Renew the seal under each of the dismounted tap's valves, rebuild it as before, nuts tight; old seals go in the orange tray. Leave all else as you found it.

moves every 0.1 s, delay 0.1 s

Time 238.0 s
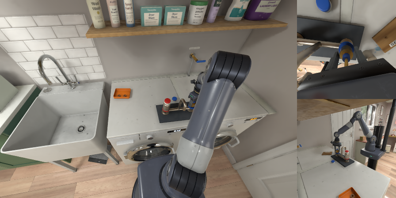C548 R581658374500600500579500561048e555544315

R499500499500489500500
hold
R500500500500503500500
R500500500500522500500
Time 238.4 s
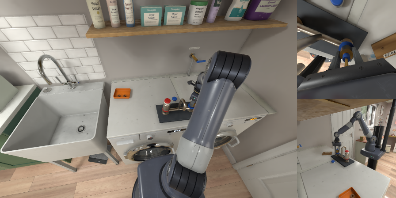C548 R581658374500600500566500575037e555544315

R500500500500542500500
R500500500500551500500
R500500500500553500500
R500500500500553500500
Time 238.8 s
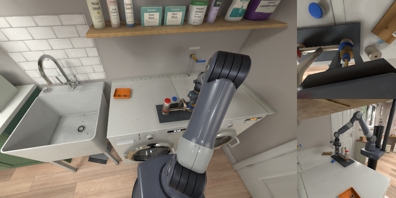C548 R581658374500600500597500523037e555544315

R500500500500554500500
R500500500500553500500
R500500500500553500500
R500500500500553500500
